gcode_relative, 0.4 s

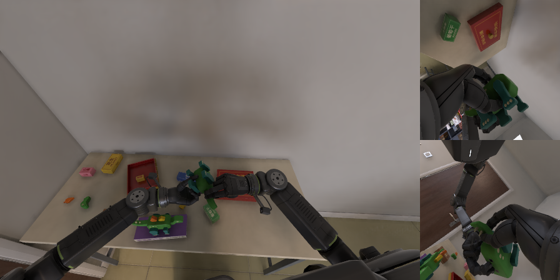R 348 -66 295, 20 84 -51, -16 54 83, 12, tips 16 28 104, 19 53 106, 9 54 105, -9 36 47, -19 35 43. L 410 -46 279, 6 -84 54, 1 55 84, 43, tips 18 -12 105, 20 -68 105, 7 -67 105, -7 -25 63, -16 -28 66. Base. Camera 133 -18 746, 70 -15 -70, -21 -98 0

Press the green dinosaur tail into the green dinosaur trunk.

T1 G91 G1 X-9.6 Y-0.3 Z0.7 A0.0 B0.0 C0.0 S0.3
T1 M100 (thumb) 1.1 0.6 -1.7
T2 G91 G1 X0.0 Y0.0 Z0.0 A0.0 B0.0 C0.0 S28.2
